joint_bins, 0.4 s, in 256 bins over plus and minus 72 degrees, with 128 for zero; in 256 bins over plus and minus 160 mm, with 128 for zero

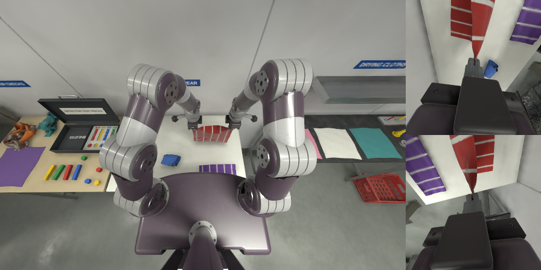R joints -5 23 21 110 -2 18 -83, 435 -162 1123, 13 0 -99, 99 -1 13, 3. L joints -22 24 25 102 -8 23 -62, 434 50 1120, 13 1 -99, -99 2 -13, 2. Torso joints 917. Base. Head 0 60. Camera 10 0 1775, 50 0 -87, 0 -100 0

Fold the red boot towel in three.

127 129 139 130 130 122 127 6 126 133 128 137 134 121 126 5 130 128 128 128 128 128
